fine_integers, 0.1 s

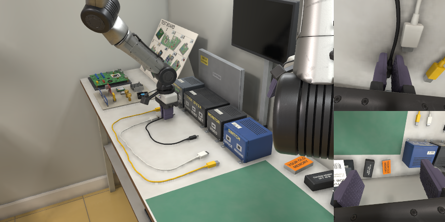R 170 -190 274, 0 29 -96, 21 94 29, 94. L 358 332 14, 0 0 -100, 42 91 0, 11. Base. Camera -518 -371 604, 70 56 -45, 61 -79 -5
17025,-18979,27413,-3247,-30646,-4557,9400,35764,33181,1401,-6782,-30658,-30,1070,0,0,0

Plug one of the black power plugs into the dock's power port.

17025,-18978,27414,-3248,-30645,-4557,9400,35764,33181,2501,-6782,-30659,-30,0,-2,-2,-2
